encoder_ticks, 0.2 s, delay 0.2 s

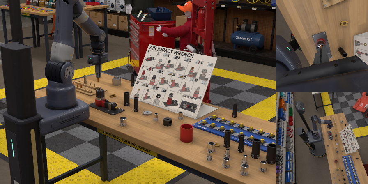R joints -13 17 112 1 50 -77, 371 75 176, 0 1 -100, 100 -1 0, 2. Torso joints 575. Base. Camera -1069 -1582 833, 69 65 -33, 69 -73 0
1898,2245,3325,2056,2620,1174,2,575,0,0,2048

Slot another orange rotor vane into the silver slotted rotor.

1969,2237,3378,2045,2578,1116,0,575,0,0,2048
